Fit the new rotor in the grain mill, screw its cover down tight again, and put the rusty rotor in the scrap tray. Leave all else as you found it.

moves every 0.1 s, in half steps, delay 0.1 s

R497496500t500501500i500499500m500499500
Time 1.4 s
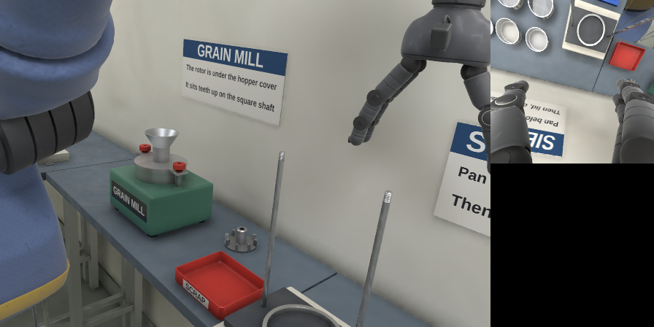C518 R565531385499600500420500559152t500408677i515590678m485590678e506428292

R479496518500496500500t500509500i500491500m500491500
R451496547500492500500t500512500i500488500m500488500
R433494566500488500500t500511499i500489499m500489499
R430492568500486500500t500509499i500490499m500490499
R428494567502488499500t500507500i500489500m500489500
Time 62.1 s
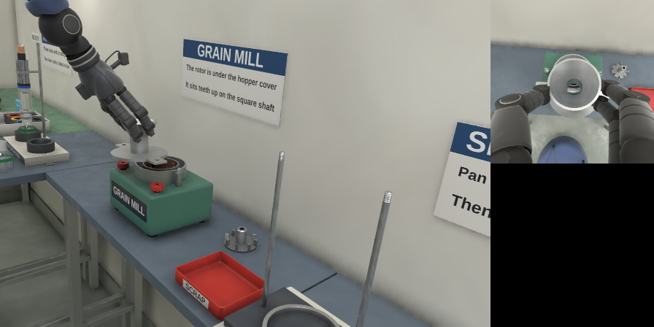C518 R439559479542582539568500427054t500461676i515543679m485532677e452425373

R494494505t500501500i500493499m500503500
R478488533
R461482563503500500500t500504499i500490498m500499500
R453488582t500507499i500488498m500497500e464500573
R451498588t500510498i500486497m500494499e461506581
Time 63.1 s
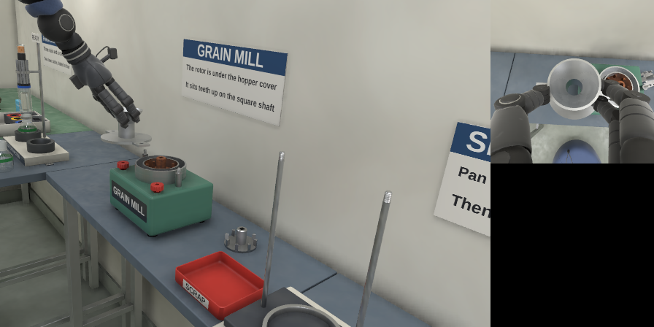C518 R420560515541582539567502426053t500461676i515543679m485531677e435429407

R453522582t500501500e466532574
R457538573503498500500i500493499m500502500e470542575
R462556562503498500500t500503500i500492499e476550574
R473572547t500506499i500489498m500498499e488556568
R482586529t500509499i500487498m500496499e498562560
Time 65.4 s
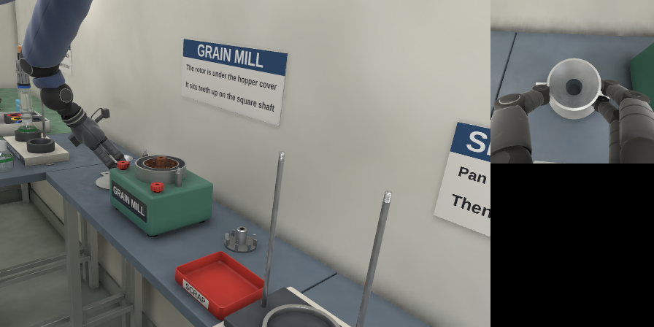C518 R409603536540581543568505427053t500461676i515543679m485531677e433463440

Rt500498500i500501500m500502500
Rt500497500i500503500m500504500
Rt500496500i500504500m500505500
Rt500492500i500508499m500513500
Rt500491500i500508499m500514501
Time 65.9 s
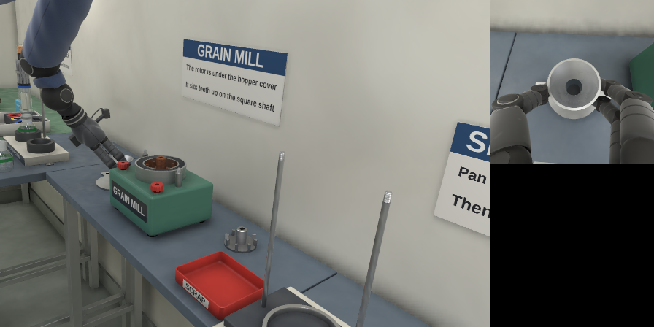C518 R409603536540581543568505427064t500456676i515548679m485537677e433463440

Ri500504499
Ri500499500m500506501
Ri500497500
R485498489
R464498471m500501500
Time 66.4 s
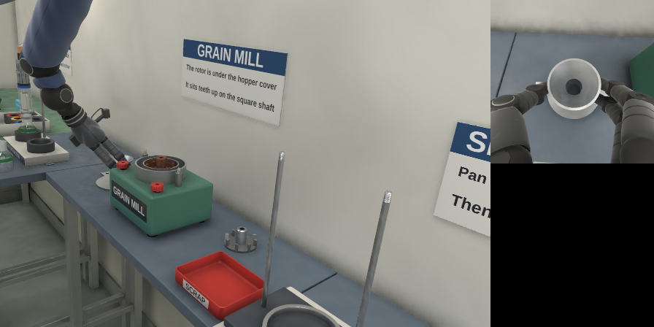C518 R408603535540581542568505427077t500450676i515550678m485549678e432463440

R449494461t500502500i500499500m500498500
R447492457t500509500i500494500m500493500
R459472461498500503500t500505500i500495500m500495500
R479436467494500505500i500495500e509454464
R504414468490500507500t500503500i500495500m500496500e524440443
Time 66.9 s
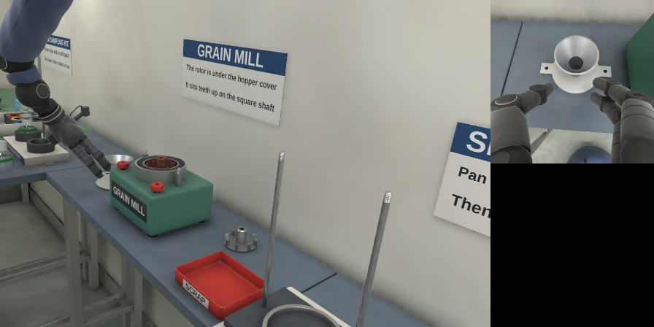C518 R398594524538583541568505427067t500455676i515545678m485544678e430456437

R525414462489500509500i500495500m500496500e543446427
R547424460490500510500t500505500i500495500m500495500
R563440457490500507500t500504500i500495500m500495500
R575452455490500507500t500504500i500495500m500495500
R581462457490500507500t500504500i500495500m500495500
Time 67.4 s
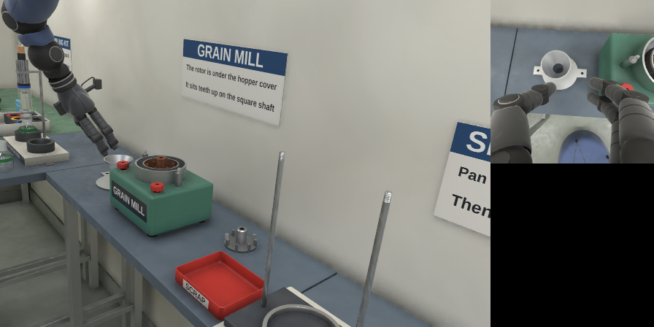C518 R411578513532589534568503427055t500460676i515538678m485538678e444445416

R583468457489500509500t500504500i500495500m500495500e563492417
R581470457489500509500t500504500i500495500m500495500e553494420
R581470457490498507500t500504500i500495500m500495500e549496422
R582470459491498506500t500504500i500495500m500495500
R582472459490500507500t500504500i500495500m500495500
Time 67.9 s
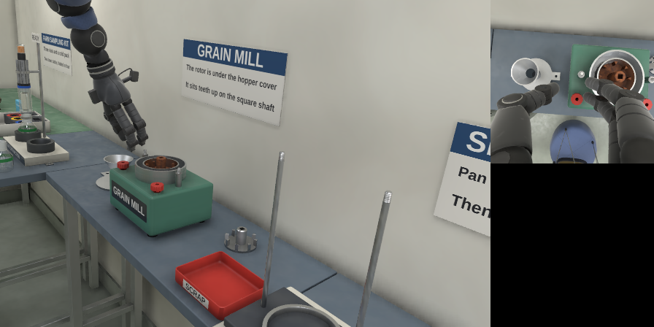C518 R434570501525593526569502427042t500466676i515531678m485530678e459442393

R582480456490500507500t500504500i500496500
R575498461491500506500t500501500i500499500m500499500
R560522469492500504500t500508498i500493498m500493498e527520473
R536542482493500502500t500502500i500499500m500499500
R512552494t500506499i500495499m500495499
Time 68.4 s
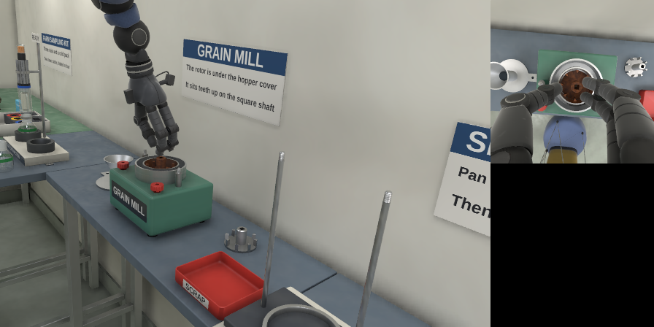C518 R453573492519596518569500428029t500473675i515525677m485524677e468446381

R500540500t500498501i500502501m500503501
R496518499
hold
hold
hold
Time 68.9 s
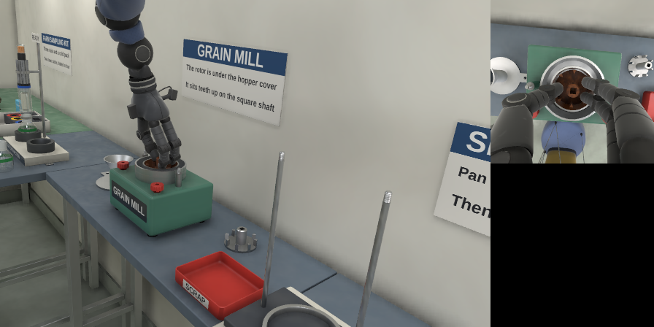C518 R453579491519596518569500428032t500472676i515526678m485527678e469450383

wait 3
R496496502
hold
R497498500
hold
Rt500503500i500496500m500496500
Rt500510500i500490500m500490500
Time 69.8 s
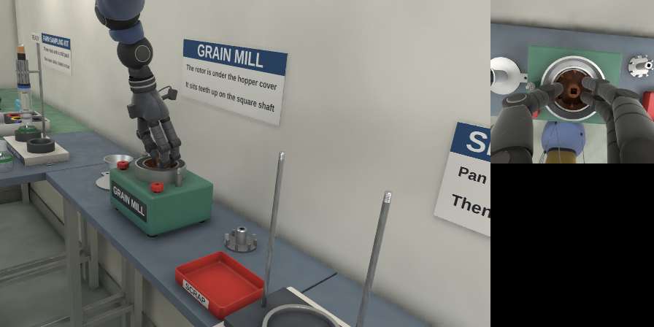C518 R453579492519596518569500428033t500472676i515526678m485527678e469450383

Rt500507498i500494498m500494498
Rt500501500i500498500m500497500
Rt500501500i500499500m500498500
Rt500511497i500491498m500490498
Rt500521492i500483494m500483494
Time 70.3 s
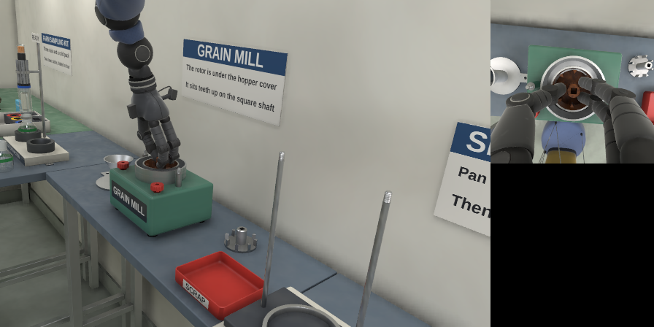C518 R453579492519596518569500428017t500480676i515518677m485520678e469450383

Rt500522490i500483493m500481492
R497494500t500519491i500487495m500482493
R497482500t500520491i500487495
R497468500t500521491i500486495m500480492
R497460500t500524489i500484494m500477491
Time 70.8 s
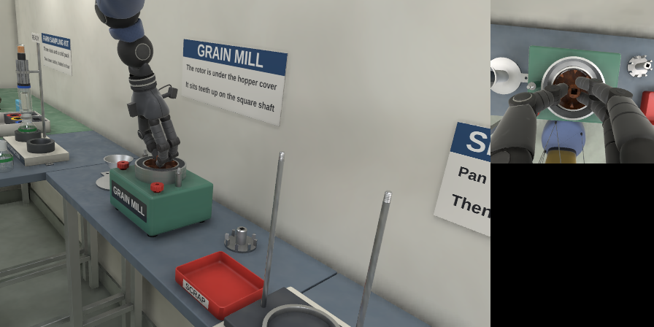C518 R453576492519597518569500428012t500482675i515515677m485519678e469448382

R496456499t500526487i500481492m500475489
R496458499e490482490
R497462500t500525488i500482492e490484493
R496476502t500524489i500483493m500476490e497494498
Re502502501
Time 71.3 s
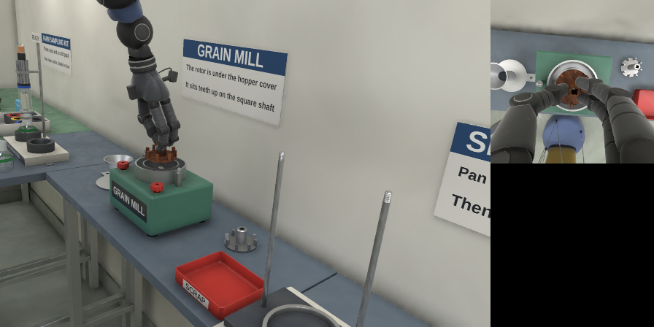C518 R453567492519596518569500428012t500483675i515515677m485519678e466443380

Rt500522489i500484493m500477490
Rt500522490i500485494m500478491
R500490497500502500500t500520490i500486494m500479491
R510460480500506500500
R521434461500512500500t500520491
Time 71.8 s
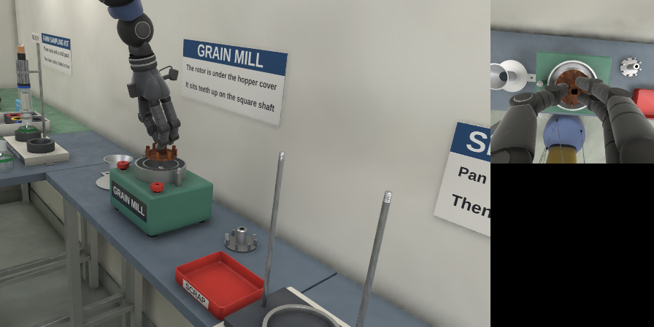C518 R454564490519597518567500426012t500483675i515515677m485519678e466442377

R535452434497514500500e507482436
R544492419497514500500e519500433
R552520414497516500500e531516431
R551532416497516500500e533524435
R548536417498514499500e531528434
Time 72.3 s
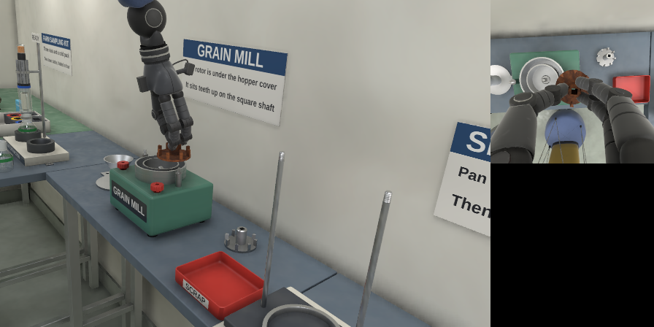C518 R467563469521597514556500417012t500483675i515515677m485519678e472442358

R546534417498514499500e530528432
R548534414497514500500e528530431
R549534417497514500500e527532433
R548536417498516499500e524534433
R550536415498516499500e522536432
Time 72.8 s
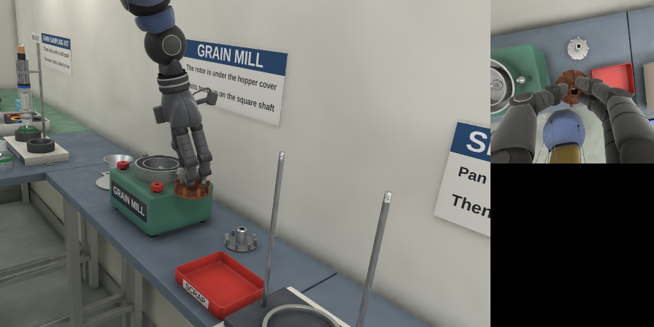C518 R481574445522597510544499410012t500483675i515515677m485519678e479450338

R548536417497514500500
R547538418497514500500e534568423
R546544420498516499500e533576425
R544552426498516499500e522560437
R534564440497514500500e518550461
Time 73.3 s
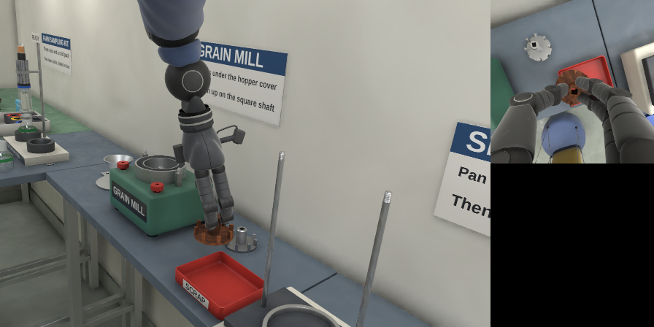C518 R495588423523597506531498405012t500483675i515515677m485519678e486465318

R521570458497512500500e519546481
R508544479498508499500e512530494
R502510494e504512498
Rt500519491i500487494e501504498
hold
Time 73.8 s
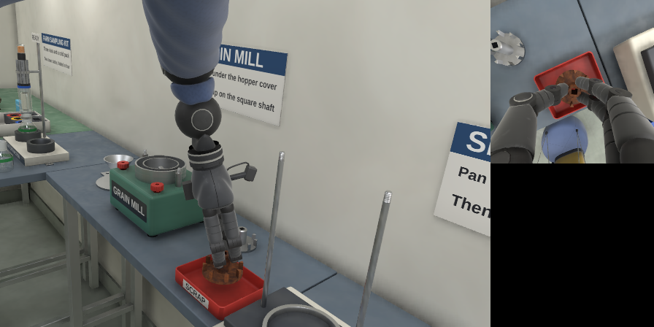C518 R499598417523597503525498403012t500483675i515515677m485519678e488471316

hold
hold
R496512502e511530495
R494528501t500520491i500486495m500478491e519552494
R497532500e517546497
R496524502e510526503
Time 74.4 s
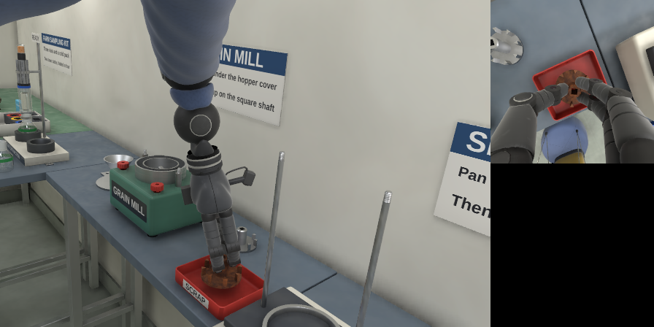C518 R498603417523597503525497403012t500483675i515515677m485519678e491478316

R496518502e506516502
R496512502e504512501
R496506499e504510495
Rt500519492i500488495m500480492e502506497
R497498500
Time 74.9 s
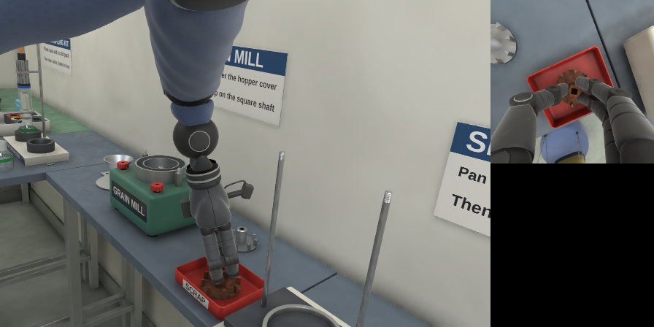C518 R498607417523597504525498403012t500482675i515514677m485519678e491480317

hold
R497500500t500514494i500491496m500485494
Rt500505498i500497499m500495498
Rt500499500i500501500m500501500
Rt500498500i500502500m500502500
Rt500497500i500503500m500503500
Rt500496500i500504500m500504500
Rt500493501i500509501m500505500
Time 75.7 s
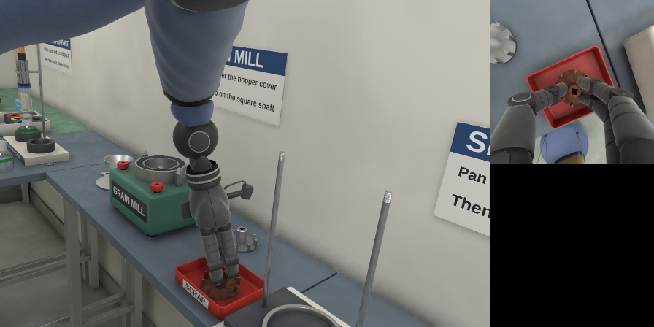C518 R498607418523597503525497403018t500479675i515518677m485522678e492480317

hold
Rm500502500
Rt500496501
R499492502t500496501
R498468503t500496501
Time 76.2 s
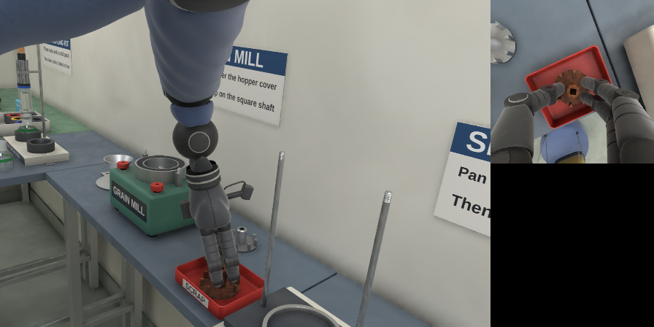C518 R498607417523597503525497403029t500474676i515526678m485526678e491480317

R499446512500498500500t500496501
R504450545501494498500t500499500
R513470581501490498500t500501500e501480560
R517484599501488498500e503486581
R517490602501488498500t500501500i500501500m500501500e504496580
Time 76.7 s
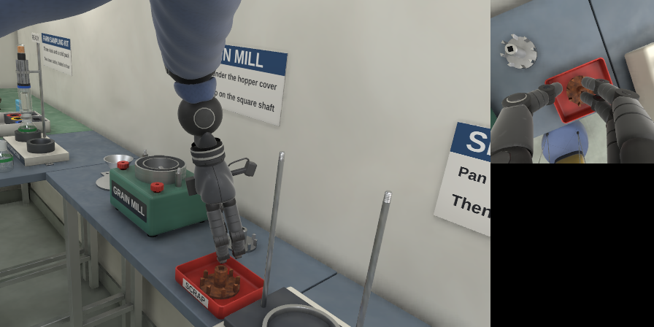C518 R500598430523597506531498405032t500471677i515526678m485526678e491474328

R514492599504488498500e502502578
R515496598504488498500e502506576
R515504595504488498500e502512576
R513514584504490498500e502518568
R506510549
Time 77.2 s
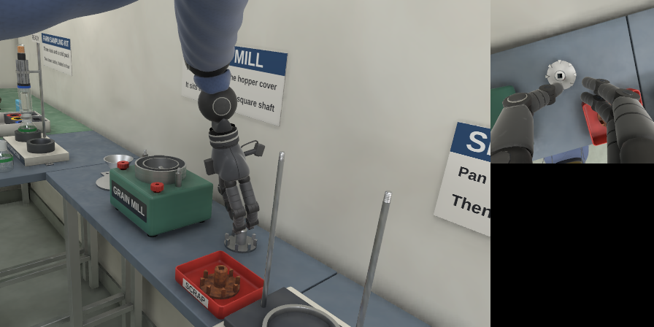C518 R505598457523597510541499409033t500472677i515527678m485527678e490475350

R499502514
hold
R497496498501498498500
hold
hold
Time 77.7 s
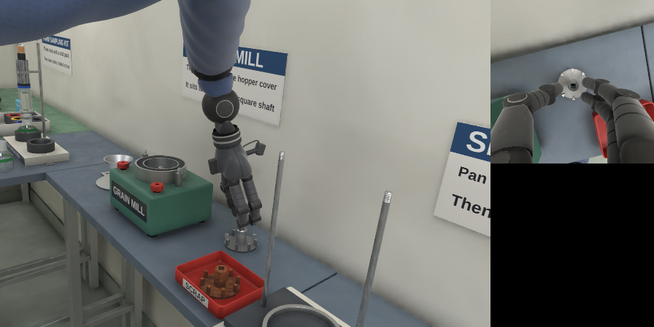C518 R506599461523597511543500410033t500472677i515527678m485527678e490475352

R500516500
R502532501
R502536501
R500532500
R497518500
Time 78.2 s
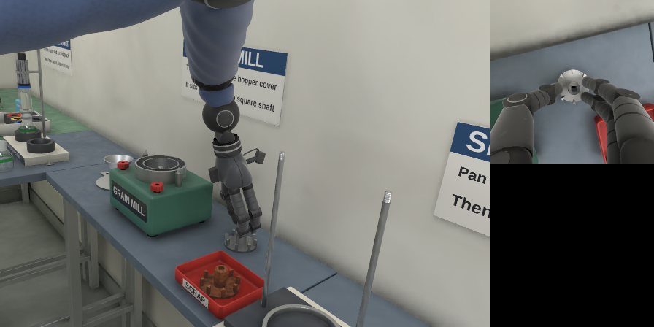C518 R507606461523597511543500410033t500472677i515527678m485527678e492480353

hold
R496498499t500499500
hold
hold
hold
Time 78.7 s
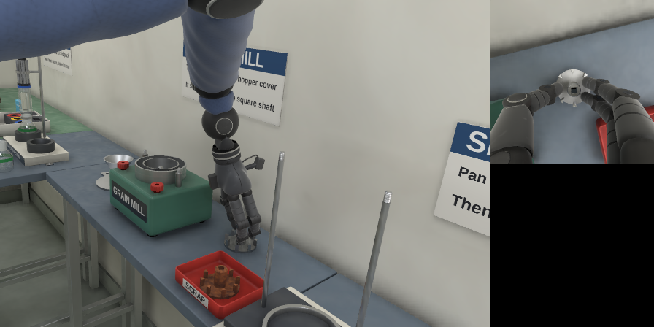C518 R507608461523597511543500410033t500472676i515527678m485527678e492480353

Rt500508500i500492500m500491500
Rt500505499i500496499m500496499
Rt500516494i500487496m500487496
Rt500527488i500478492m500478492
Rt500529485i500476490m500476490
Rt500526487i500479491
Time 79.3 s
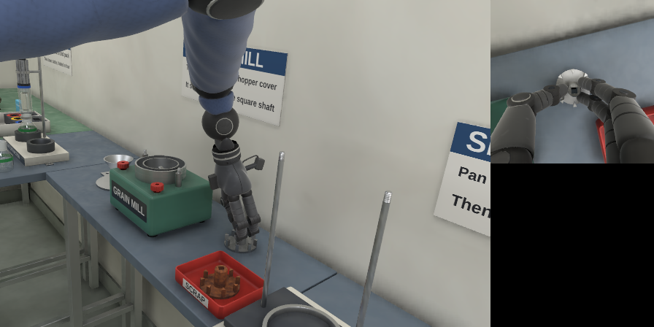C518 R507608461523597511543500410013t500483674i515517676m485517676e492480353

R497488500t500526487i500479491
R497474500
R497470500
R497480500i500478491m500479491
R498490499
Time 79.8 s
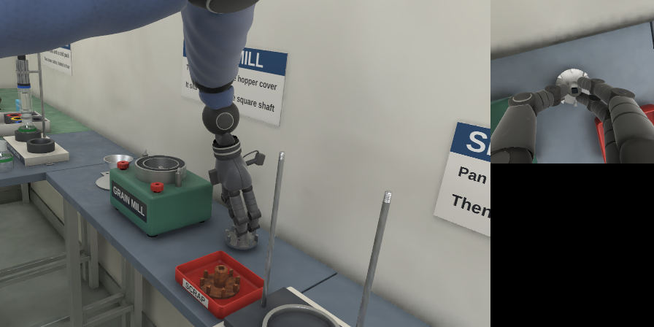C518 R507604461524597511543500410012t500483674i515518676m485517676e492478352

hold
hold
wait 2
R496494499
hold
hold
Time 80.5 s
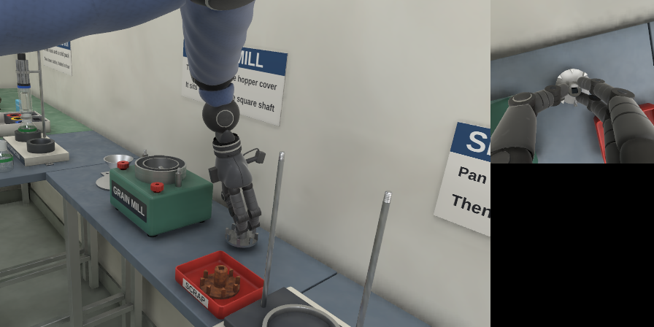C518 R507604461523597511543500410012t500483674i515518677m485517676e491478352

hold
R497450500e492478494
R496406502500498500500e484456488
R488388506498496499500e480446490
R477394511497494500500e478448499
R461402523e476452512
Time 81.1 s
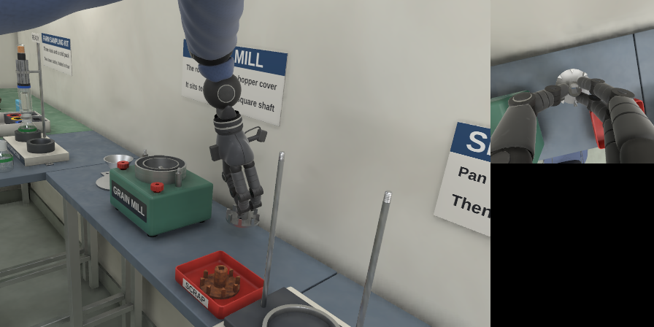C518 R505586462523597511545499411012t500483674i515518677m485517676e487466350

R445412532498496499500e475456524
R428428541498496499500e475460538
R419444547497496500500e476466550
R412460550497494500500e476472557
R409468550e474476560
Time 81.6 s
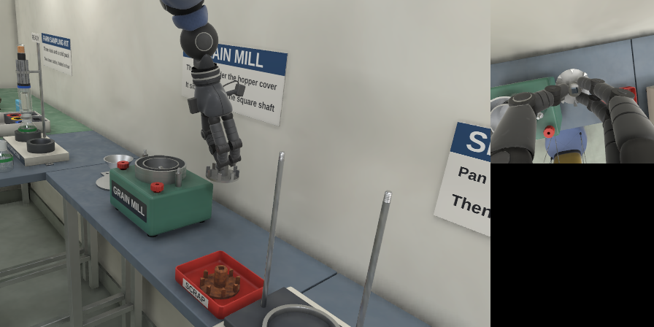C518 R488567472523597511549498413012t500483674i515518677m485517676e480455360

R409470550498496499500e472480562
R408470552500494500500e458462564
R407476553499496502500e447450566
R409486550500496500500e454468566
R421516544498496499500e476500564
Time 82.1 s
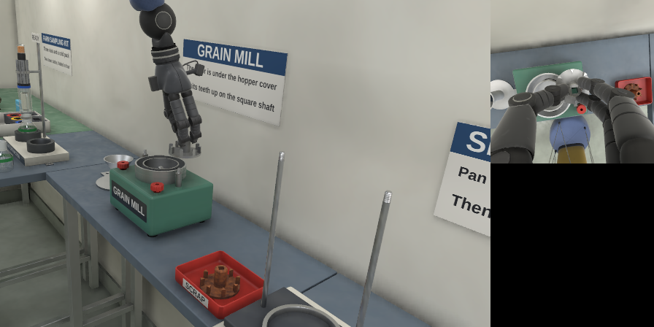C518 R461561487523597511553497415012t500483674i515518677m485517676e467444378

R439540532499496502500e490520557
R467530518
R489506505
hold
hold
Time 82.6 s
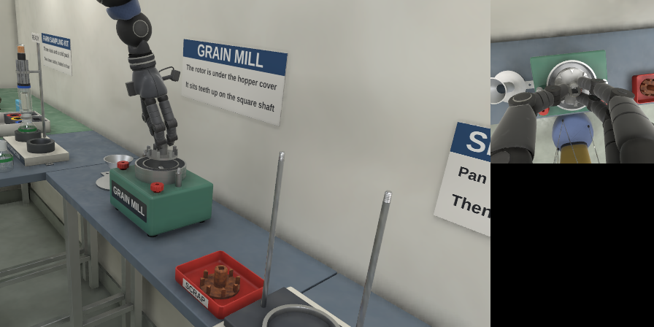C518 R453567492522597510554497416012t500483674i515518677m485517676e466447386

R494508501t500525488i500477490
R496520502
R497526500500500497500
R497522500
R496520499
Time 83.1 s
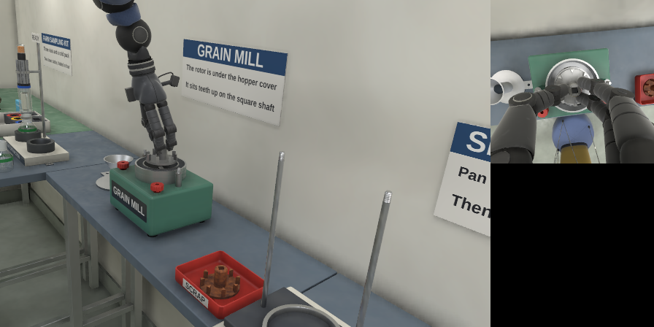C518 R453572492523597510554496416012t500483674i515518677m485517676e467450388

R497522498
R498524499
R497522500
R497510500
R497500500
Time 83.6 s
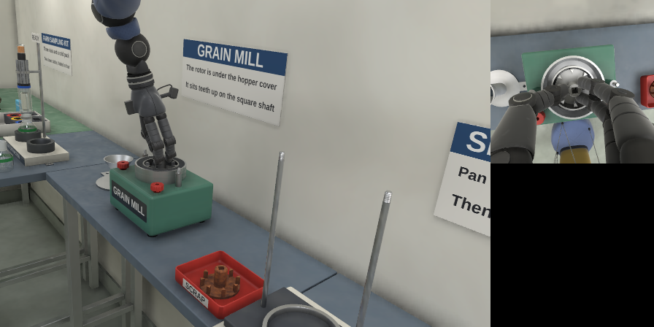C518 R452579492523597510554496416012t500483674i515518677m485517676e468453390

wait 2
R497498500t500513494i500488495m500489496
Rt500501500i500499500m500499500
Rt500498500i500501500m500501500
Rt500497500i500502500m500503500
Rt500497500i500503500m500504500
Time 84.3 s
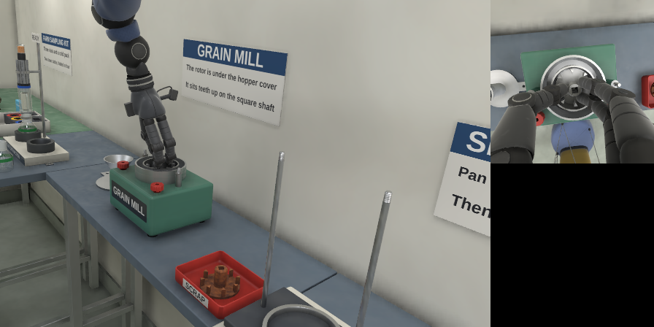C518 R452579492523597510554496416016t500481674i515520677m485519677e468453390

hold
Ri500502500
hold
R497482500t500497501i500502500m500501500
R497456500t500495502i500503501m500502501
R482442507501498498500t500491502i500506501m500506501e483468493
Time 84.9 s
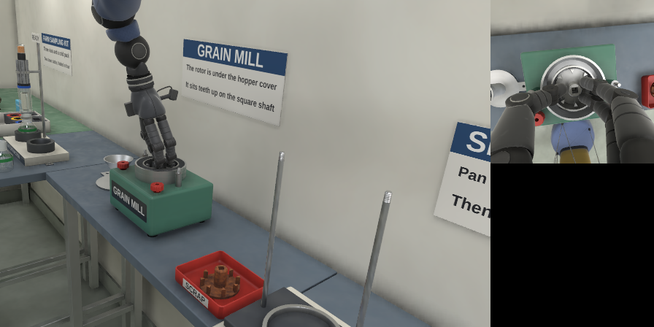C518 R452577492523597510554496416023t500478675i515523677m485523677e468451389

R459442519504496495500i500506501m500506501e471464509
R434462533506494492500t500492500i500507500m500507500e465474531
R419492543507494490500t500495500m500505500e464492553
R415518545509494491500t500495500i500505500m500506500e463506567
R414530544509494491500e463510572
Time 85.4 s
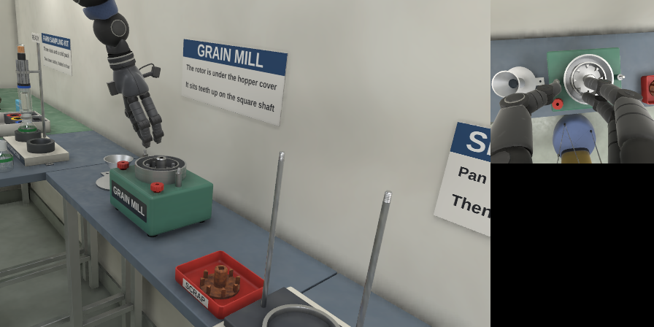C518 R436569501529594517558497418043t500467676i515532678m485532678e458445399

R414532544509494491500t500495500i500505500m500505500e459512574
R415532542509494491500
R415532542509494491500t500495500i500505500m500504500
R415532542509494491500m500503500
R419540543509494491500t500496500i500504500m500504500
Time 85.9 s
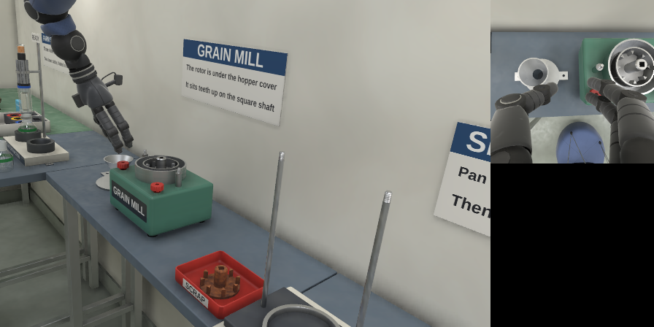C518 R415578512535590525561498421054t500461676i515537678m485537678e444448420

R427550543509494491500e443530578
R439562542510494493500e449540574
R455574539510494493500e458550568
R474584533509494491500
R493586527510494493500
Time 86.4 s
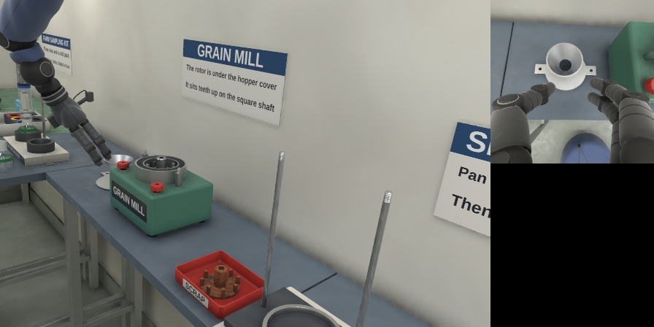C518 R399595524540585534565499424060t500458676i515540678m485540678e430460440

R503566517509494494500
R504530505
hold
hold
hold
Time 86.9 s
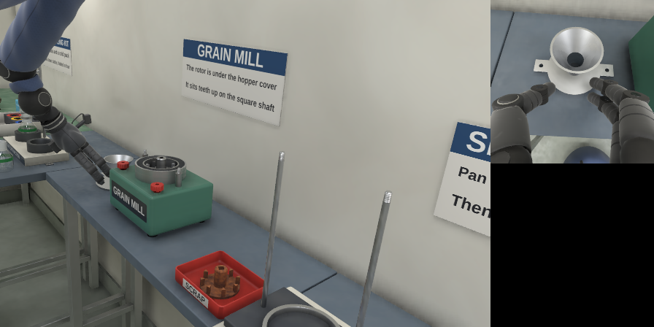C518 R399606527542582539568500427060t500458676i515540678m485540678e429466444

hold
hold
R502500501
hold
hold
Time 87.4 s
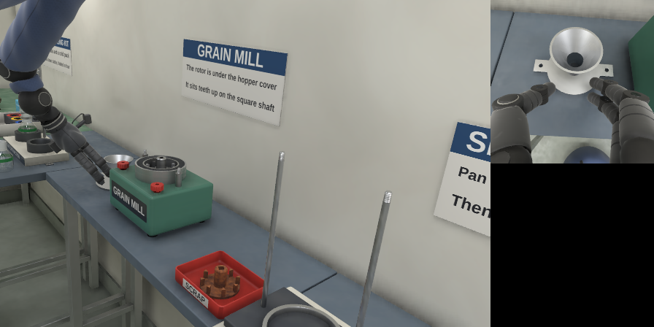C518 R400607527542582539568500427060t500458676i515540678m485540678e429466444

hold
R512502511
R527506524
R533510529
R533508529
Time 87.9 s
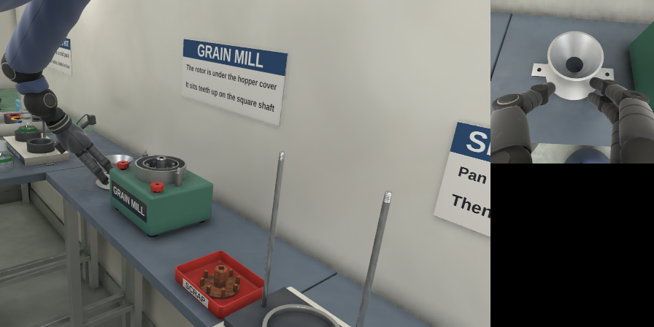C518 R404608531542582539568500426060t500458676i515540678m485540678e432469444

R532506528
R528506526
R515504516
R504500505
hold
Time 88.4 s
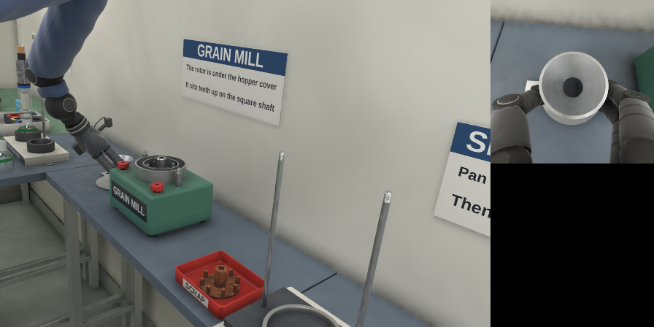C518 R411610537542582539568500427060t500458676i515540678m485540678e434472444

hold
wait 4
Rt500508500i500492500m500492500
Rt500512500i500488500m500488500
Rt500512500i500488500m500488500
Rt500503500i500498500m500498500
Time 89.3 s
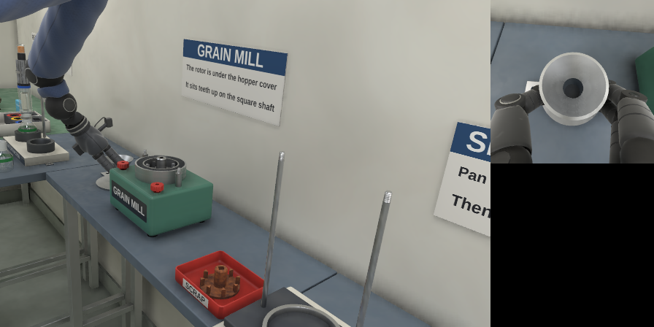C518 R411610537542582539568500427044t500466676i515532678m485533678e434472444

Rt500508498i500493499m500494499
Rt500520493i500485495m500486495
Rt500532487i500475491m500475492
R497496498t500531487i500475491m500476492
R497488498t500531487i500475491m500475492
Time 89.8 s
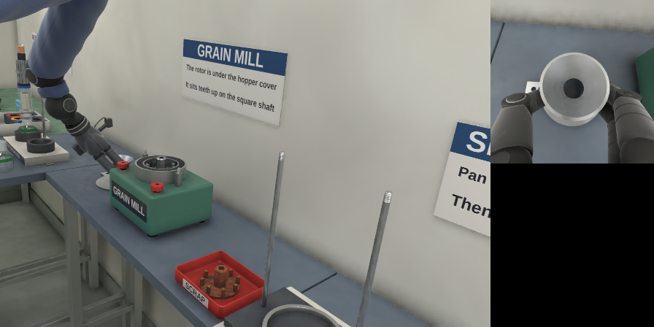C518 R411610537542582539568500427033t500472675i515527677m485528677e434472444

R498472499e494482495
R498470499e495482494
R497480498
hold
hold
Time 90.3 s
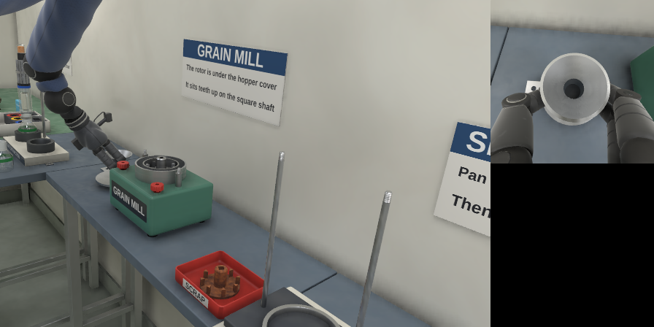C518 R411606537542582539568500427032t500473675i515527677m485528677e433468442

hold
R497456500
R497416500
R497398498
R499402494498500499500
